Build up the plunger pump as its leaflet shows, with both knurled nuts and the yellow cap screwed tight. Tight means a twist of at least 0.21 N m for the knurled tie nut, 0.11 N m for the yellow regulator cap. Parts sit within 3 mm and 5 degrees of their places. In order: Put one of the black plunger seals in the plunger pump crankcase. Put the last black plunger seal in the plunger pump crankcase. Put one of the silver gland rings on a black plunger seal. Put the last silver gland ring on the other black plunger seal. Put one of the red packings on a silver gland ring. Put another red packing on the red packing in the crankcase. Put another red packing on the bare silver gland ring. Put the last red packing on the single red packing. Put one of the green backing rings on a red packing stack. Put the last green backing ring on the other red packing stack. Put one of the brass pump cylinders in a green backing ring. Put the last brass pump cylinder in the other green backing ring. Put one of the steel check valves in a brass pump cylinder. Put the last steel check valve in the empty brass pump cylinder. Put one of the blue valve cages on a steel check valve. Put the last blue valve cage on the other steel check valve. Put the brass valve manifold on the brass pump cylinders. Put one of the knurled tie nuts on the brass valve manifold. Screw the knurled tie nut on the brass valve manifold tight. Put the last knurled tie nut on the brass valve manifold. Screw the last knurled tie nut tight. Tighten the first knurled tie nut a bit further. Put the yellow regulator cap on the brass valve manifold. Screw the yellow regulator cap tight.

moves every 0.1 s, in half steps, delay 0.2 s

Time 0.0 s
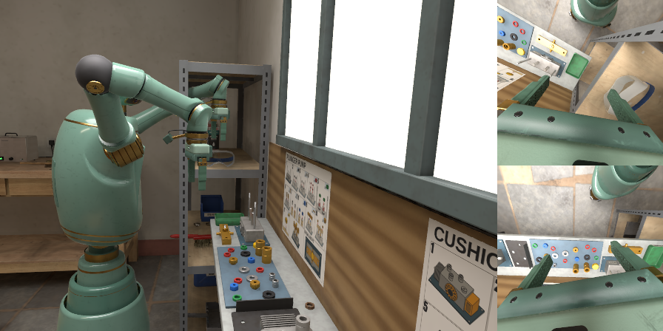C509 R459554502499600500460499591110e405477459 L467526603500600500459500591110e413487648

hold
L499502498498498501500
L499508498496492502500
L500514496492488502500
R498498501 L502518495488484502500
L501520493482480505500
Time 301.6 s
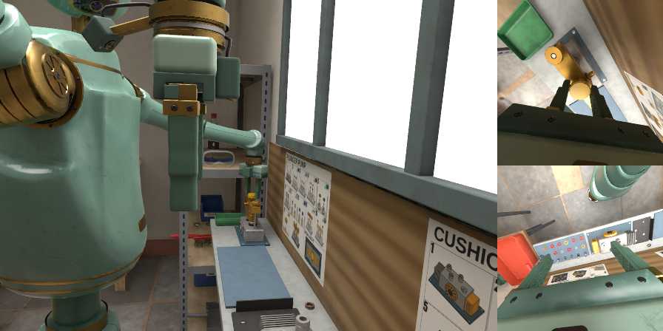C509 R484516331499600501490499600110e420434308 L503580569499600501572502430038e434509556

hold
hold
L500500500500502500524
hold
hold
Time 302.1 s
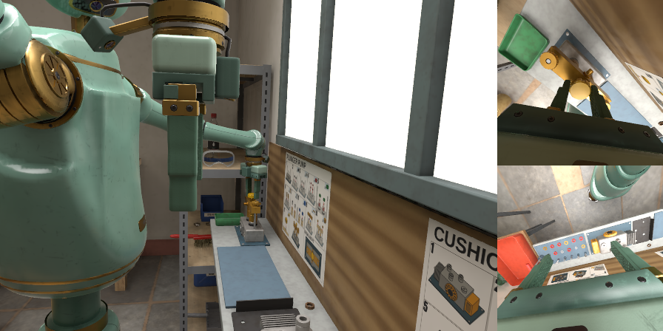C509 R483516331499600501490499600110e420434308 L503580569499600501564501423036e434509556

hold
L499486498
L499466498
L489450492500490500500
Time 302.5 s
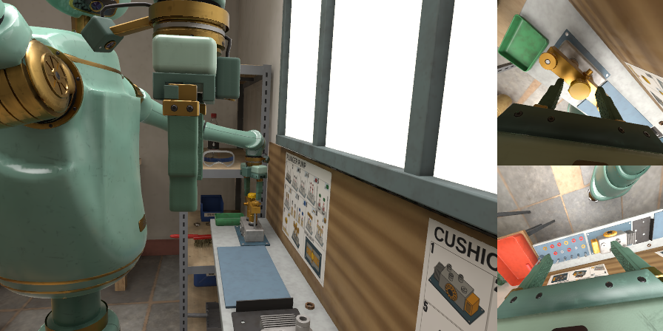C509 R483516331499600501490499600110e420434308 L503580569499600501563501423060e434509556

L471444479500468500500
L456452469500444500500
L450468461499426498500
L449480460497416499500
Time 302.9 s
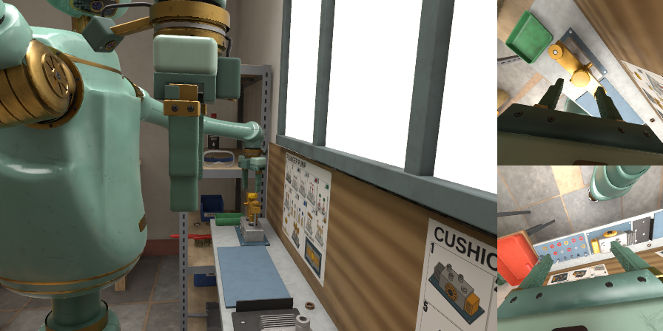C509 R484517331499600501490499600110e420434308 L500571567500600502571502430060e429504558

L446486459496414502500
L445490457496412502500
L445492457498412501500
L445492457498412501500
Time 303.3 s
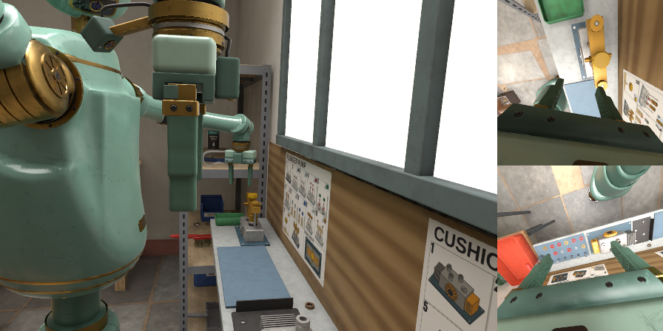C509 R483516331499600501490499600110e420434308 L490565558500600502598500481060e418498561

L442492456497412499500
L446496459498430501500
L453500464498456501500
L468502474498478501500
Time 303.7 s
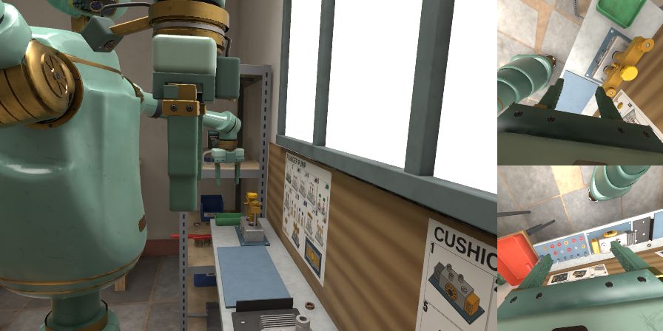C509 R483516331499600501490499600110e420434308 L478563549500600502589499545060e409492562

hold
hold
L500500500
hold
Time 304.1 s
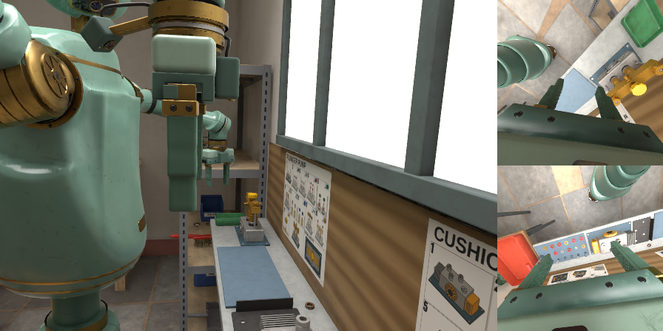C509 R483516331499600501490499600110e420434308 L471563544500600502578499563060e404489562

hold
hold
hold
hold
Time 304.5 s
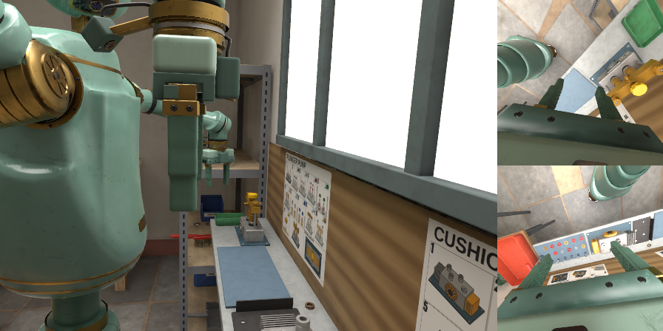C509 R483516331499600501490499600110e420434308 L471563544500600502578499563060e404489562

hold
hold
hold
hold
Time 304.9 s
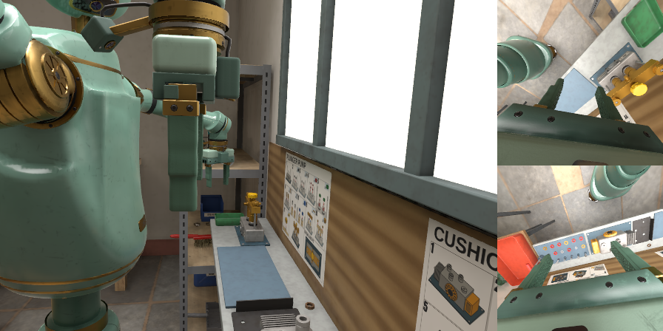C509 R483516331499600501490499600110e420434308 L471563544500600502578499563060e404489562

done
